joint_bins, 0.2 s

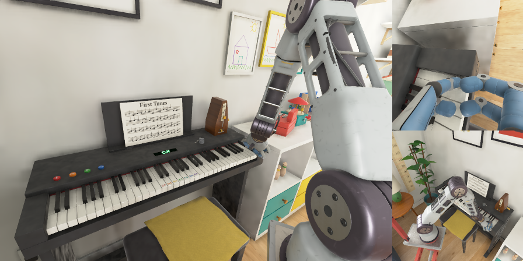R joints 68 36 127 29 -26 108, 487 -561 761, 4 -66 -75, -89 32 -33, 0, tips 0 0 147, 18 12 109, -18 11 108, -18 -11 108. Torso joints 300. Base. Camera 496 288 1189, 31 -86 -40, -93 -37 6

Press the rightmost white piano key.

128 134 127 123 124 133 0 128 128 128 128 128 128 128 128 128 128 128 128 128 128 128 128
